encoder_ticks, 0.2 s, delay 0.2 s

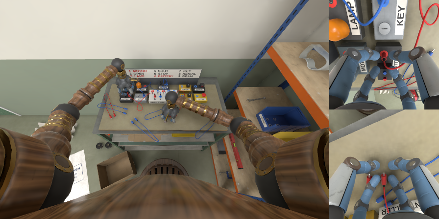R joints 42 42 -101 103 41 -92 40, 534 -43 38, 0 0 -100, 91 41 0, 34, tips 0 -27 179, 27 0 179, 0 27 179, -27 0 179. L joints 47 54 -80 80 52 -93 74, 741 314 114, -1 3 -100, -71 -70 -1, 38, tips 0 29 179, 28 0 178, 0 -29 178, -29 0 178. Torso joints 572. Base. Head 0 60. Camera 105 1 920, 50 0 -87, 0 -100 0
2522,2530,904,3221,2518,996,2508,34,0,-27,179,27,0,179,0,27,179,-27,0,179,2579,2664,1132,2955,2636,994,2887,38,0,29,179,28,0,178,0,-29,178,-29,0,178,572,0,0,2048,2048,2731

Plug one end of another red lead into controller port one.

2522,2530,903,3220,2518,997,2506,35,0,-27,179,27,0,179,0,28,179,-27,0,180,2702,2630,1194,3092,2836,985,2613,58,0,39,179,39,0,179,0,-39,179,-39,0,179,571,0,0,2048,2049,2731
